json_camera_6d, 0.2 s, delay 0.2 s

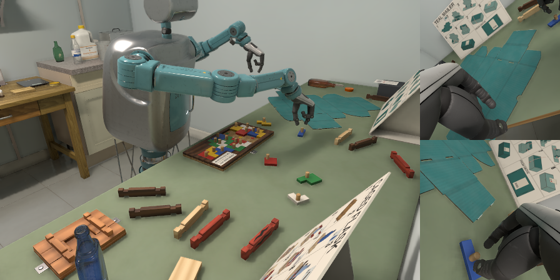R 384 -76 1226, 2 90 43, 98 -10 16, 12, tips 15 28 124, 15 66 126, 6 43 74. L 234 -362 1512, 3 90 43, -95 -12 30, 12, tips 15 -27 125, 15 -66 126, 6 -44 74. Base. Camera 1310, -3 -90 -43
{"right": {"position": [0.384, -0.076, 1.226], "rotation": [-0.187, -0.423, 0.887, 0.982, -0.097, 0.161], "gripper": 0.012, "thumb": [0.015, 0.028, 0.124], "index": [0.015, 0.066, 0.126], "middle": [0.006, 0.043, 0.074]}, "left": {"position": [0.234, -0.362, 1.512], "rotation": [-0.322, 0.418, -0.849, -0.946, -0.118, 0.301], "gripper": 0.012, "thumb": [0.015, -0.027, 0.125], "index": [0.015, -0.066, 0.126], "middle": [0.006, -0.044, 0.074]}, "base": [0.000, 0.000, 0.000]}

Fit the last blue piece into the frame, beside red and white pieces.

{"right": {"position": [0.389, -0.073, 1.226], "rotation": [-0.174, -0.419, 0.891, 0.984, -0.097, 0.147], "gripper": 0.012, "thumb": [0.015, 0.027, 0.124], "index": [0.015, 0.065, 0.126], "middle": [0.006, 0.043, 0.073]}, "left": {"position": [0.234, -0.361, 1.512], "rotation": [-0.322, 0.418, -0.850, -0.946, -0.118, 0.301], "gripper": 0.013, "thumb": [0.015, -0.027, 0.125], "index": [0.015, -0.066, 0.125], "middle": [0.007, -0.044, 0.075]}, "base": [0.000, 0.000, 0.000]}
